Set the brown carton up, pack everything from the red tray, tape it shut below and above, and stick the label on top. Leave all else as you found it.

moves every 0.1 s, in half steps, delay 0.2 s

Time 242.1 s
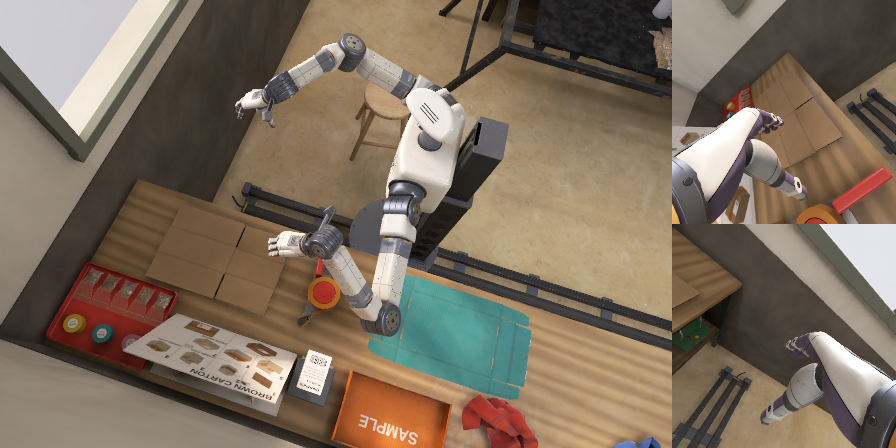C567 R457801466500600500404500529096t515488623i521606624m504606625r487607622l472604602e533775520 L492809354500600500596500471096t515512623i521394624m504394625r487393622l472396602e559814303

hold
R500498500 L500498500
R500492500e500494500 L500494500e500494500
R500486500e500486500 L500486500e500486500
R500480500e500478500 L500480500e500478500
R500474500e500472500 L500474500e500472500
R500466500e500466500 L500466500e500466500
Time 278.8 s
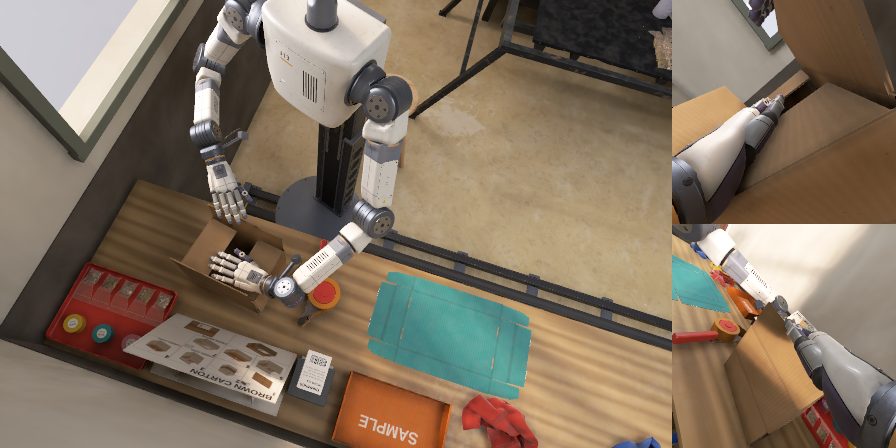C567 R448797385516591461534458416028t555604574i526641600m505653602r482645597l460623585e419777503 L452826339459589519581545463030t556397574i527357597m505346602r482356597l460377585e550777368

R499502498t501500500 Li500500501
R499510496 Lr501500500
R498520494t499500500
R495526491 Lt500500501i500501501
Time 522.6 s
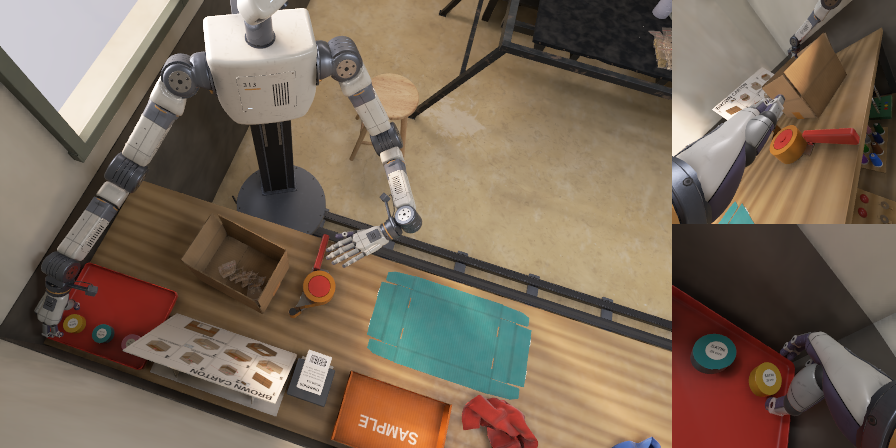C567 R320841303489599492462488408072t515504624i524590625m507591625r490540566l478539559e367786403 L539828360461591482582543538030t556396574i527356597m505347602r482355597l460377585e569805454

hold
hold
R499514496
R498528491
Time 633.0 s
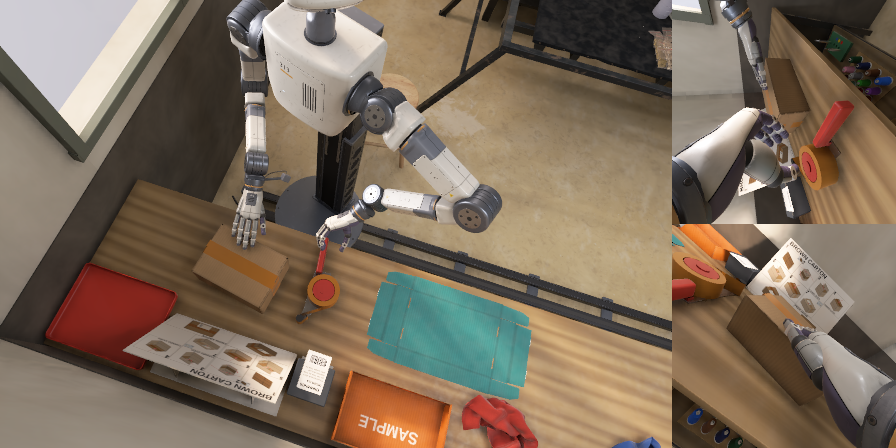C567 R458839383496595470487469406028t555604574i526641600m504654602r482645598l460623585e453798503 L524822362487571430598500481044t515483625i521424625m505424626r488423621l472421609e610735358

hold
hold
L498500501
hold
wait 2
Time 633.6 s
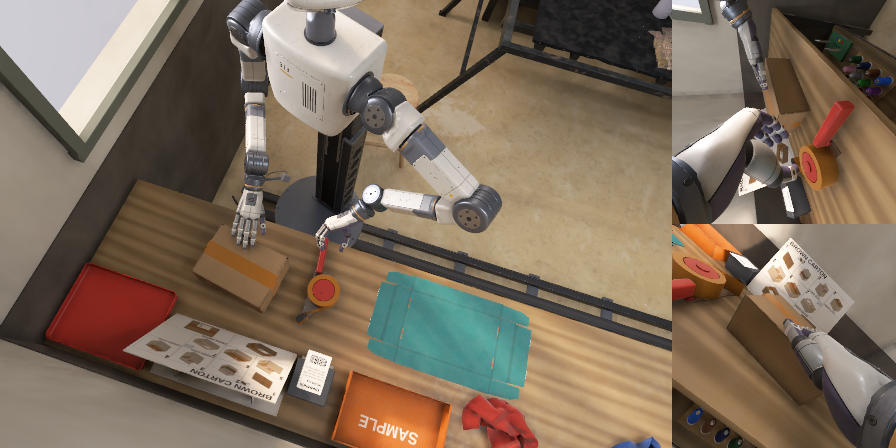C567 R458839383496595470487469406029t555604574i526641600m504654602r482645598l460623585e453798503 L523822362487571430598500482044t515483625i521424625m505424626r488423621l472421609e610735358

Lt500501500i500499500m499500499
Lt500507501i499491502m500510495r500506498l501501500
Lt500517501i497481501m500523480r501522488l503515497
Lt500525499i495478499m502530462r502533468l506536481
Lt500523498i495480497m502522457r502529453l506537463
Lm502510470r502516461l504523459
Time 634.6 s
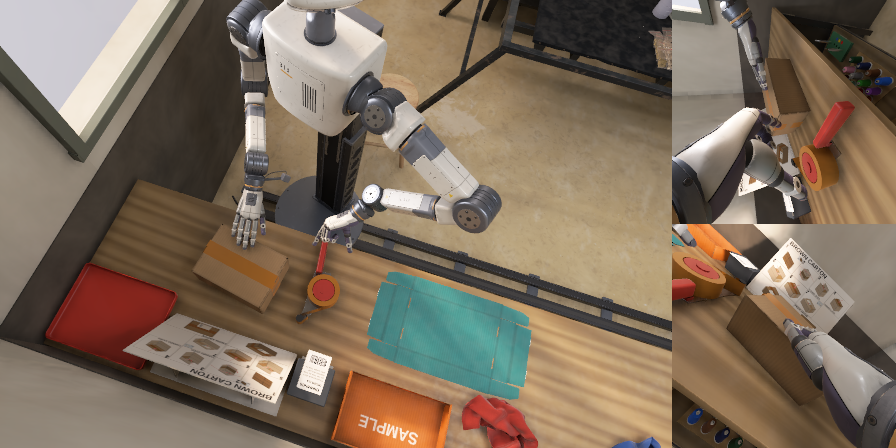C567 R458839383496595470487469406029t555604574i526641600m504654602r482645598l460623585e453798503 L523822362487571430598500482071t515512623i515395624m506457576r490461571l478461562e610735358

Lr500500498
Lr500500499
hold
Ri500500499
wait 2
Ri501504495
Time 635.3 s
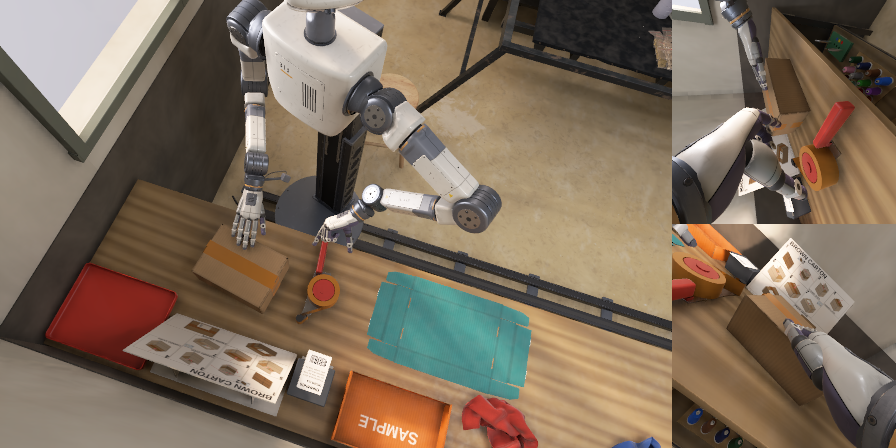C567 R458839383496595470487469406028t555604574i526640601m504654602r482645598l460623585e453798503 L523822362487571430598500482072t515512623i515395624m506456574r490460566l478461560e610735358

hold
hold
hold
hold
hold
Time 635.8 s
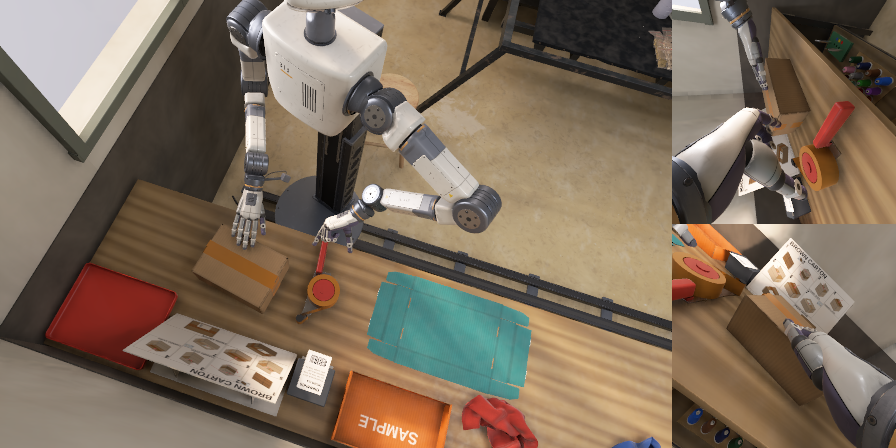C567 R458839383496595470487469406028t555604574i527641601m504654602r482645598l460623585e453798503 L523822362487571430598500482072t515512623i515395624m506456574r490460566l478461560e610735358

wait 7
L500500497499500498500t500498501i500502501
L498502486492502494500t500483502i500517502
L494504471481504487500
L491504453469506476500
L489504435461506470500t500492499i500509499e473520481
L486502425460508466500t500491499i500510499
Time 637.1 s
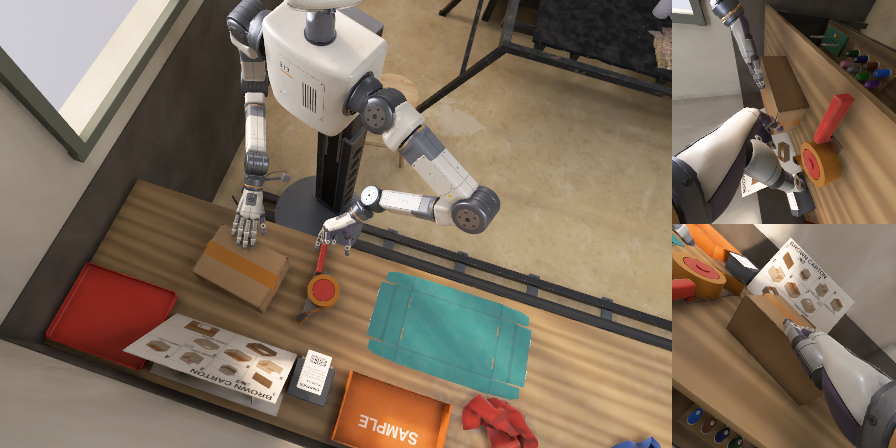C567 R459839383496595470487469406028t555604574i527641601m504654602r482645598l460623585e453798503 L523823357490564424598491480049t515497625i515411626m506456574r490460566l478461560e608737357

L486498420463508460500t500489500i500510500
L489494420469508458500t500488500i500512500
L491490416472510458500t500490500i500512500
L495490415479514457500t500491500i500505500
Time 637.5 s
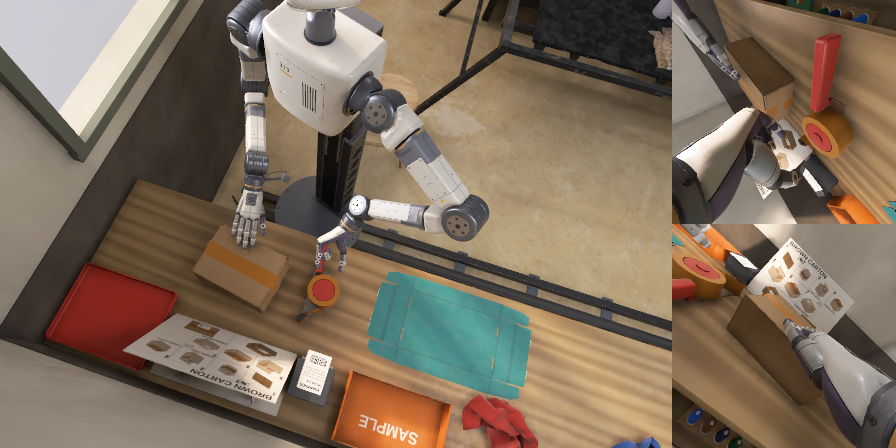C567 R458839383496595470487469406028t555604574i527641601m504654602r482645598l460623585e453798503 L521822340500542409590460481033t515487624i515421625m506456574r490460566l478461560e602741353

L498492415483516456500t500497500i500505500
L500494418489520459500t501492498i501510498m500500499r500500499l501499499
L503498421493524461500t500497500i500503500m500500501l501500500
L506504424494526463500t501487497i501512497m500500499l500500499e490474485
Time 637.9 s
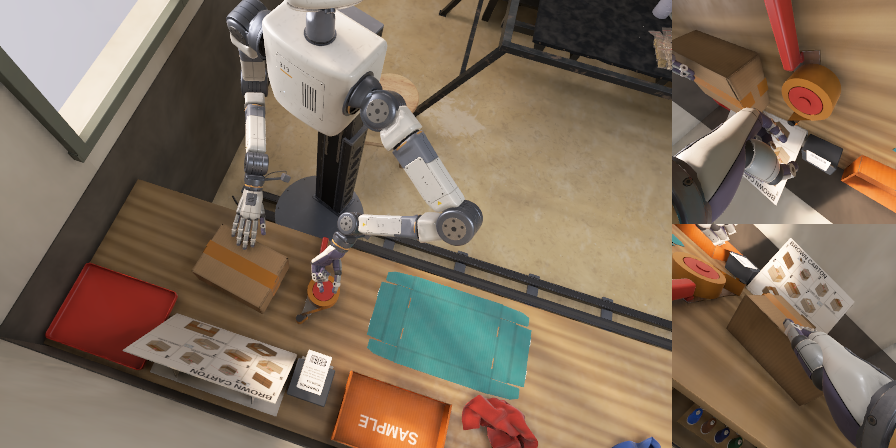C567 R458839383496595470487469406028t555604574i527641601m504654602r482645598l460623585e453798503 L520820322501528404570431481020t515478625i515430625m506456574r490460566l478461560e599738349

L505508429496530464500t499501501i499496501m500500501l500500501
L502512435497532466500
L500518442497532466500
L498520446497534466500
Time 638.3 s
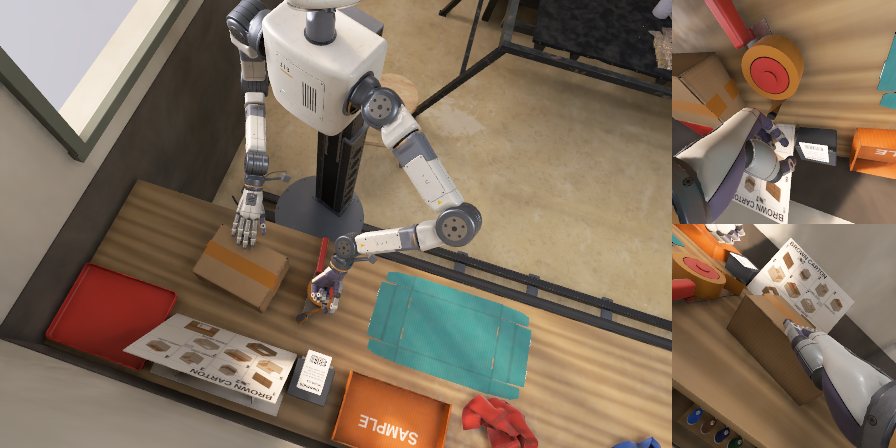C567 R458839383496595470487469406028t555604574i527641601m504654602r482645598l460623585e453798503 L521820306488526404543414472009t515470623i516437624m506457574r490460566l479461560e596733346

L495522449497536469500t500501500
L492524451497538469500l500500499
L491526455497536469500
L491522465498530473500
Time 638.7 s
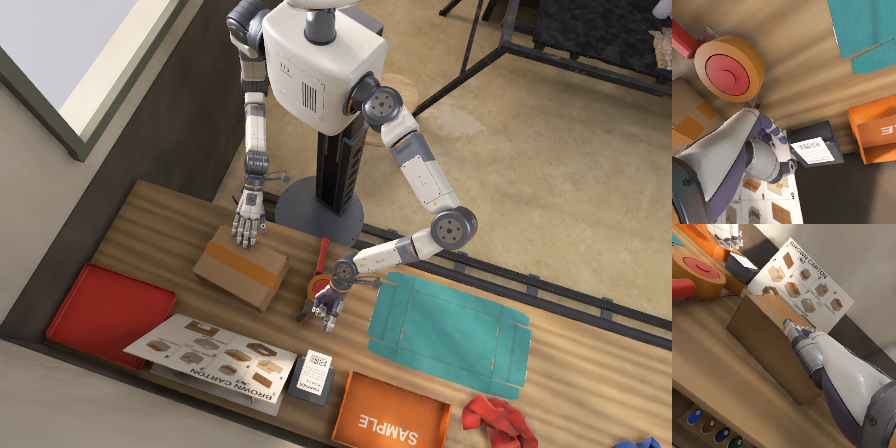C567 R458839383496595470487469406028t555604574i527641601m504654602r482645598l460623585e453798503 L519825294471528409513407467016t515475624i515432625m506456575r490460566l479461560e590732342

L492516475499522480500r500500501
L495508488499512490500
hold
hold
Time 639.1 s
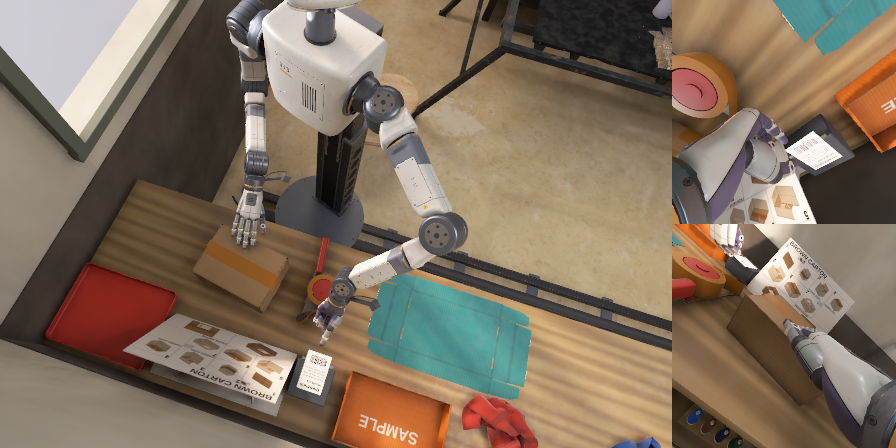C567 R458839383496595470487469406028t555604574i527641600m504654602r482645598l460623585e453798503 L517830287458533415490406468016t515475624i515432625m506456575r490460566l479461559e584731339

hold
hold
hold
L500502503
hold
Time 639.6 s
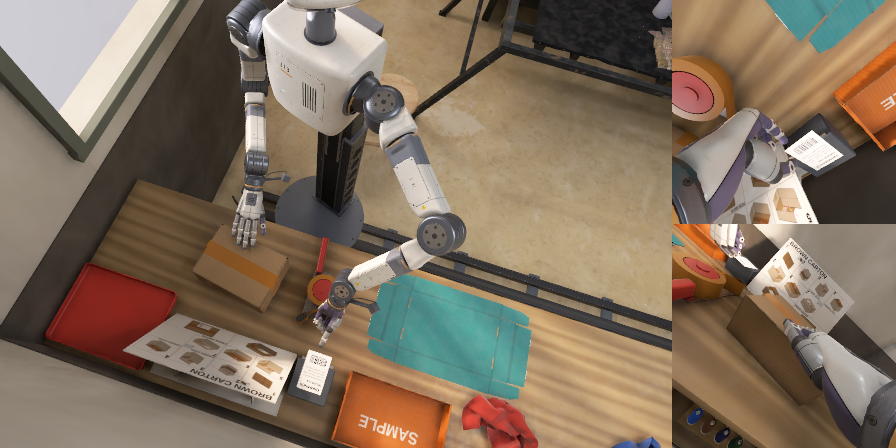C567 R458839383496595470487469406028t555604574i527641600m504654602r482645598l460623585e453798503 L517830287458534416490406468016t515475624i515432625m506456575r490460566l479461559e584731339

hold
hold
L500508497
L500520494
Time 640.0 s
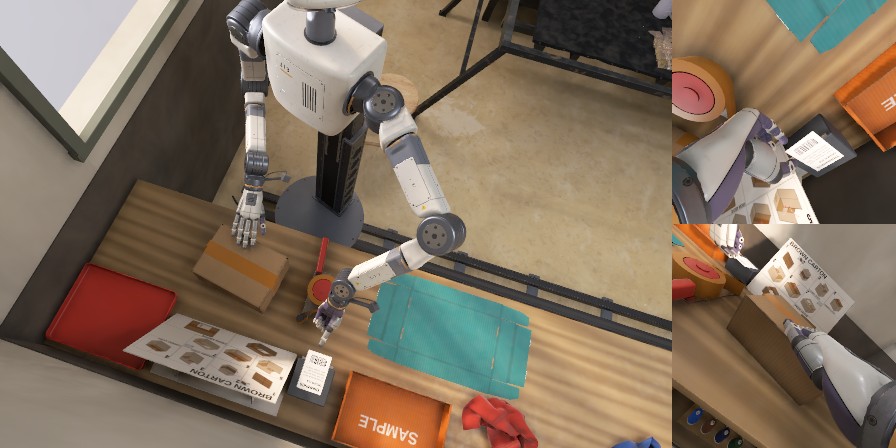C567 R458839383496595470487469406028t555604574i527641600m504654602r482645598l460623585e453798503 L517830288458534416490406468016t515475624i515432625m506456575r490460566l479461559e584731339

L502532490
L504538486500498500500
L500532482
L495522478
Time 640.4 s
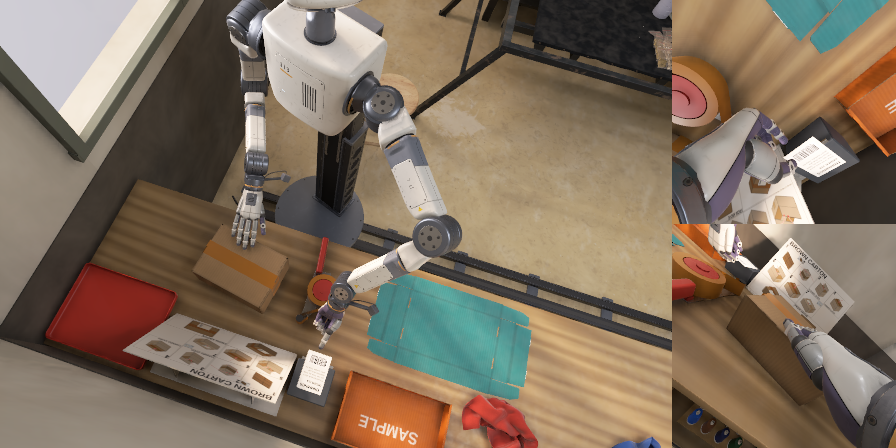C567 R458839383496595470487469406028t555604574i527641600m504654602r482645598l460623585e453798503 L518836286458534415490406468016t515475624i515432625m506456575r490460566l479461559e581735339

L492510475
L493504474
L493500477
L494498484
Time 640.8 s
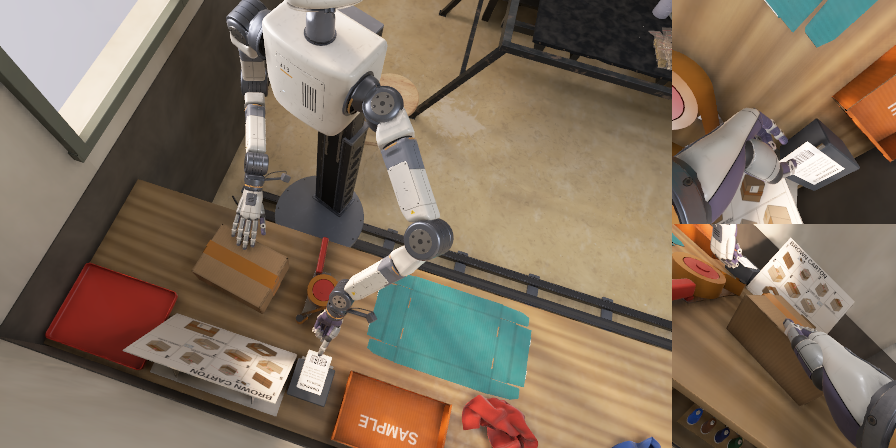C567 R458839383496595470487469406029t555604574i527641600m504654602r482645598l460623585e453798503 L516839280459534415490406468016t515475624i515432625m506456575r490460566l479461559e577737337

L498498491
hold
hold
Lt500495500i500505500
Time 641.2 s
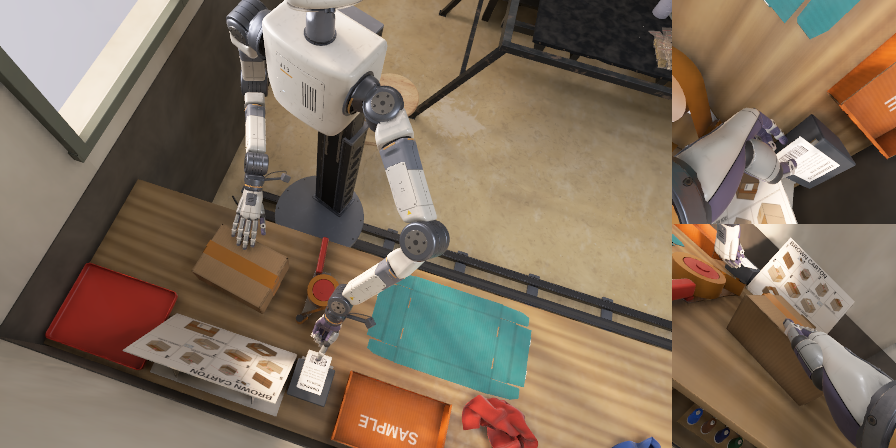C567 R459839383496595470487469406029t555604574i527641600m504654602r482645598l460623585e453798503 L516839278459534415490406468016t515475624i515432625m506456575r490460566l479461559e575736337

hold
Lt500495500i500505500
Lt500496500i500506500
Lt500496500
Lt500496500i501506500
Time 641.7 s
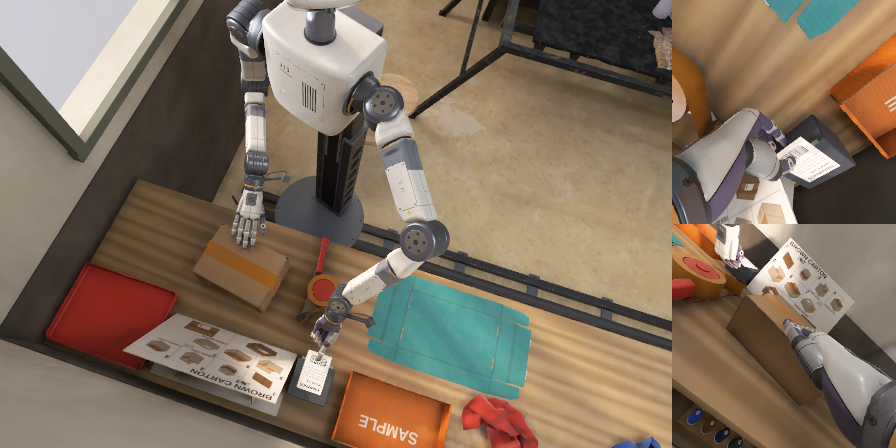C567 R458839383496595470487469406029t555604574i527641600m504654602r482645598l460623585e453798503 L516839278459534415490406468008t515469624i515438626m506456575r490460566l479461559e575736337

Lt500496500i501506500
Ri500500499 Lt500496500i501506500
Lt500495500i501506500
Lt500495500i500505499
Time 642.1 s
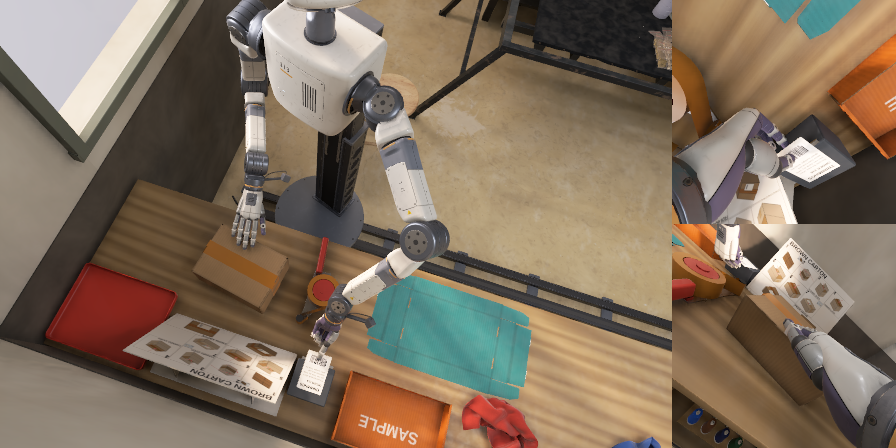C567 R458839383496595470487469406028t555604574i527641600m504654602r482645598l460623585e453798503 L516839278459534415490406468000t515465624i516445626m506456575r490460566l479461559e575736337

Ri500504495 Lt500495500
Lt500497499i500504499m500500499r500500499
Lt501493497i501508497m500500497r500500497l500500498
Lt501489495i502512495l501500497
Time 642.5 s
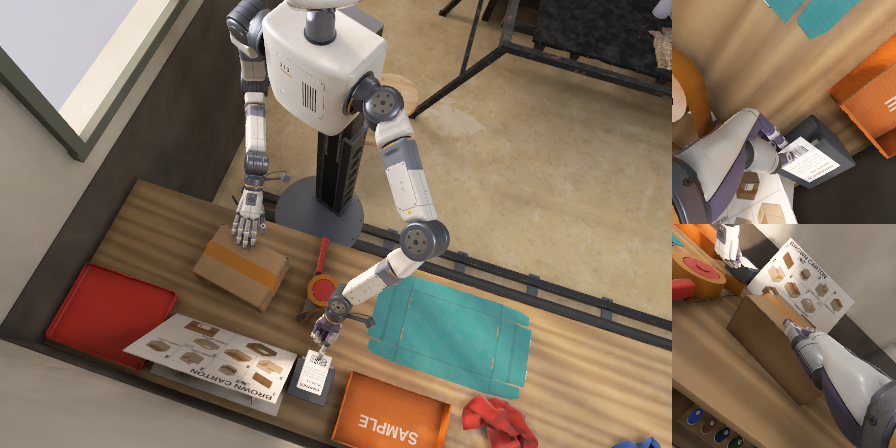C567 R458839383496595470487469406028t555604574i526640601m504654602r482645598l460623585e453798503 L516839278459533415490406468000t515462625i517448626m506456575r490460566l479461559e575736337

Li502510496m500500497r500500497
Lt501488496i502509497m500500497r500500497l501499497
L501496502m500500497r500500497
L501488502i501510496m500500497r500500497l500500498
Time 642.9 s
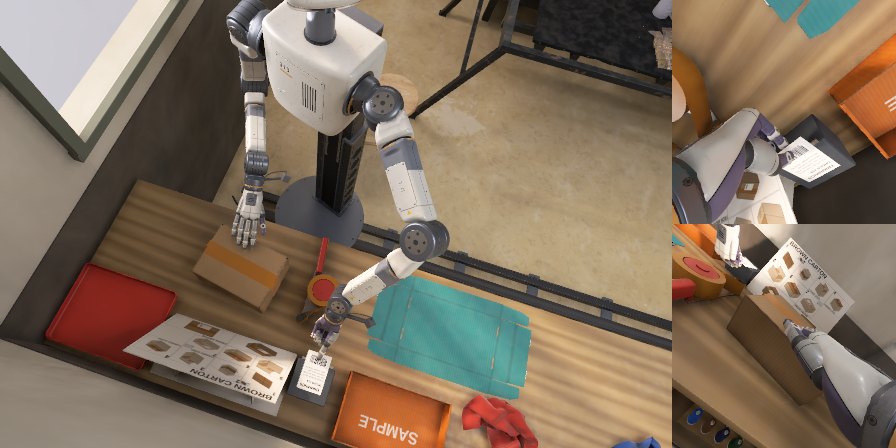C567 R458839383496595470487469406028t555604574i526640601m504654602r482645598l460623585e453798503 L516839278459534415490406468000t515461624i517450625m506456571r490460563l479461556e575736337

L501478502m500500497r500500497l500500498
L501468504
L502452511498504501500m500500497r500499497l500499498e524464500
L503442519496512501500
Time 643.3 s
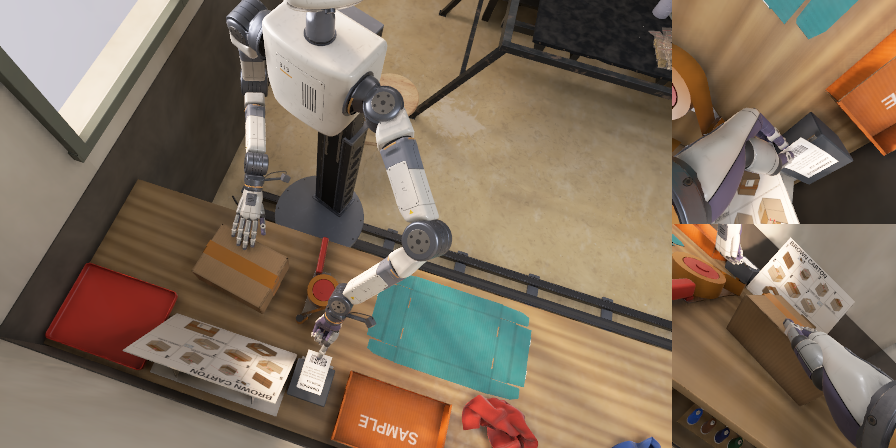C567 R458839383496595470487469406028t555604574i526640601m504654602r482645598l460623585e453798503 L516835279459534415490406467000t515461624i517451625m506456567r490460559l479460553e577733337

L503438531490528506500m500500497l500499498
L501442541484544512500
L498444547479552515500m500499498r499499499l500499499
L496446548478554514500
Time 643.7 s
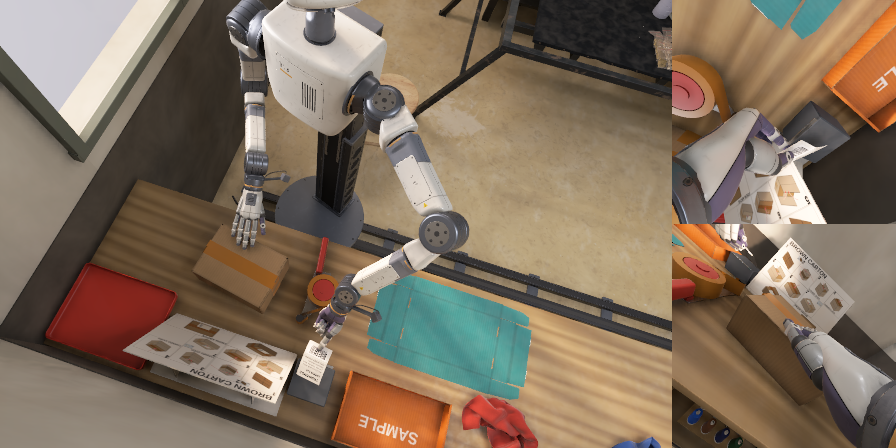C567 R458839383496595470487469406028t555604574i526640601m504654602r482645598l460623585e453798503 L515822285441526423489404476000t515461624i517451625m506456564r491459557l478459551e590726341

L495452544479552513500
L493460538481546511500t502489496r500498499
L492470531484538509500
L494474524488532508500
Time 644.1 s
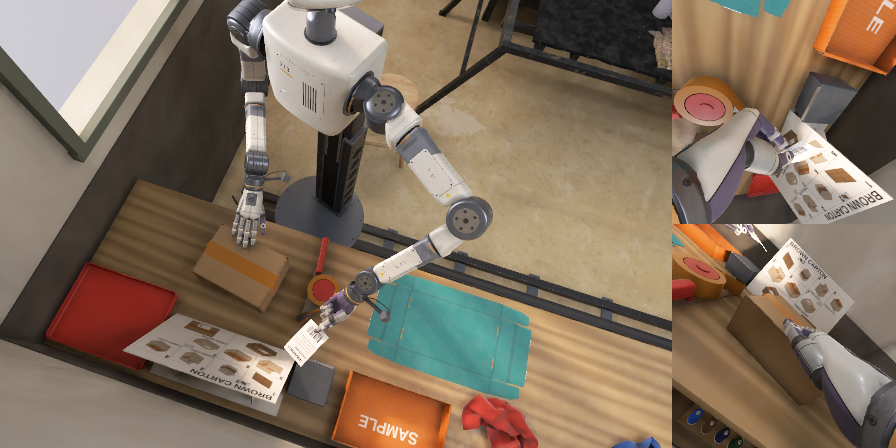C567 R458838383496595469487469406028t555604574i526641601m504654602r482645598l460623585e453798503 L513811296415509448493400495000t515461624i517451625m506455563r490458556l478458551e603726350

L493476519490530506500
L491476521487530506500
L487472525485534507500
L485470529484540509500
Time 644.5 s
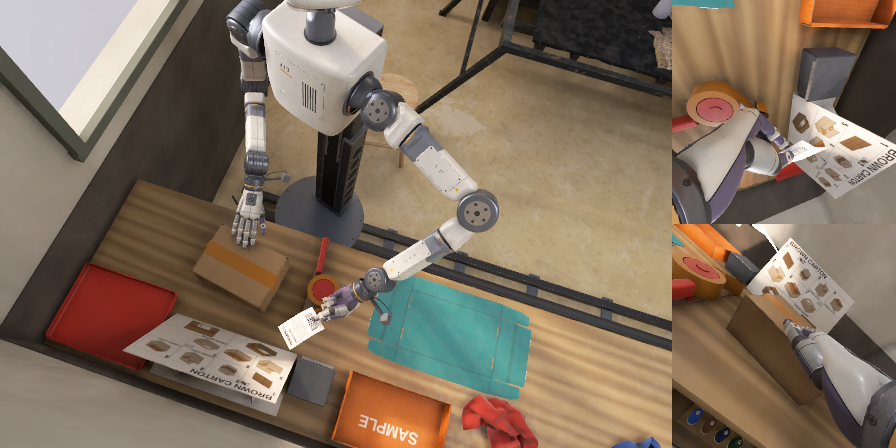C567 R459839383496595470487469406028t555604574i526641601m504654602r482645598l460623585e453798503 L511805302405501468497400505000t515461624i517450625m506455563r490457556l478458551e609729356

L479466531481548509500
R496500498 L472464535478556508500
R476494497500494500500 L468464536478558508500
R451486498497488500500 L463468537480558504500
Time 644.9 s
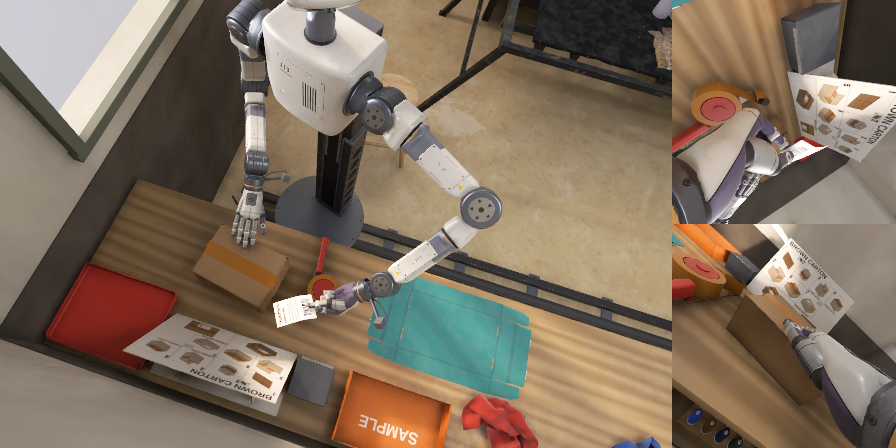C567 R458838383496595470487469406028t555604574i526641601m504654602r482645598l460623585e453798503 L507798310400493504507402519000t515461624i517450625m506455563r490457556l478458551e610731357

R431482496496486501500 L453472538480558499500e468518475
R418480494496484501500 L445476540480558496500e457522468
R425480493497484500500 L435482538480556489500e449522465
R442484494497486500500 L425492538480552480500
